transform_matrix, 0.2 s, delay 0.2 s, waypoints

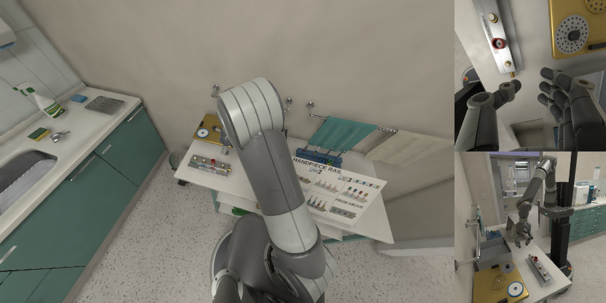R 512 338 175, 9 -1 -100, 97 -21 9, 36, tips 0 -30 176, 30 28 178, 0 28 178, -30 28 178. Base. Camera 8 180 903, 54 19 -82, 33 -95 0
matrix: 0.211 0.973 0.094 0.512 0.977 -0.211 -0.010 0.338 0.010 0.094 -0.996 0.175; gripper: 0.036; thumb: 0.000 -0.030 0.176; index: 0.030 0.028 0.178; middle: 0.000 0.028 0.178; ring: -0.030 0.028 0.178
base: 0.000 0.000 0.000

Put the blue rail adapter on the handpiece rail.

matrix: -0.036 0.995 0.090 0.562 0.999 0.035 0.005 0.248 0.001 0.090 -0.996 0.200; gripper: 0.035; thumb: 0.000 -0.031 0.175; index: 0.030 0.028 0.177
